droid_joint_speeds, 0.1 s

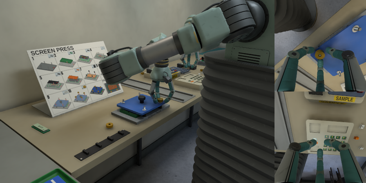R joints 93 37 -102 91 -116 95 -52, 542 -212 920, 0 0 -100, -24 -97 0, 25, tips 0 -20 147, 18 10 147, -18 10 146. L joints 57 44 -70 131 -156 127 130, 359 181 858, 0 0 -100, -7 100 0, 36, tips 0 26 147, 23 -14 147, -22 -12 146. Torso joints 375. Base. Camera -328 826 1229, 75 -57 -34, -60 -80 0

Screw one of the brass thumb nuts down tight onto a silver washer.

[0.00, 0.00, 0.00, 0.00, 0.00, 0.00, 0.00, 0.82, 0.000, 0.000, 0.000, 0.000, 0.000, 0.000, 0.000, 0.000, 0.000, 0.00, 0.02, -0.01, 0.03, -0.01, -0.03, 0.18, 0.75, 0.000, 0.000, 0.000, 0.000, 0.000, 0.000, 0.000, 0.000, 0.000, 0.000, 0.000, 0.000, 0.00]
